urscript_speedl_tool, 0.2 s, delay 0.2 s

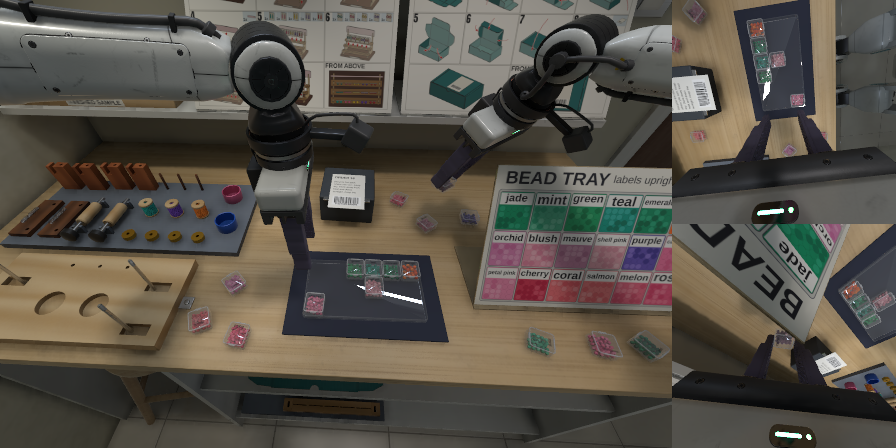R 216 338 450, -21 92 33, -83 1 -56, 38. L -49 347 283, 5 100 1, -3 1 -100, 51. Base. Camera 482, 0 72 69, 100 0 0

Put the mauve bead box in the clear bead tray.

speedl(in_tool([-0.002, 0.259, 0.048, -0.32, 0.03, -0.78]), a=5) # right
rq_move(192) # right
speedl(in_tool([-0.244, 0.051, -0.121, 0.00, -0.08, -0.05]), a=5) # left
rq_move(154) # left
set_base([0.000, 0.000, 0.00])
